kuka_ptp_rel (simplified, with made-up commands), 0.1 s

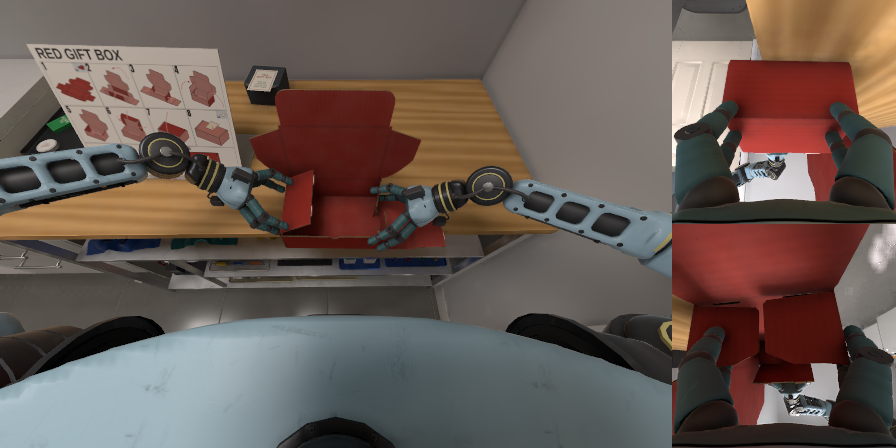R joints 53 74 -76 127 -73 40 40, 365 -99 899, 7 76 -64, -99 12 4, 112, tips 19 -69 129, 19 69 129, -19 69 129, -19 -69 129. L joints 105 70 -124 122 -50 41 23, 384 123 926, 0 -73 -68, 100 0 0, 96, tips 18 56 131, 19 -56 131, -19 -58 130, -19 57 131. Torso joints 677. Base. Head 0 63. Camera 111 1 1358, 46 0 -89, -1 -100 0

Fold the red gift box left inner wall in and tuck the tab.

R: PTP_REL {A1 -0.23, A2 0.13, A3 -0.37, A4 0.50, A5 -1.28, A6 -1.31, A7 1.60}
L: PTP_REL {A1 1.97, A2 -4.34, A3 -0.03, A4 0.47, A5 -7.00, A6 2.35, A7 9.48}
L: SET_ring({ring_x 0.0, ring_y -0.9, ring_z 0.2})
SET_torso({t1 1.3})
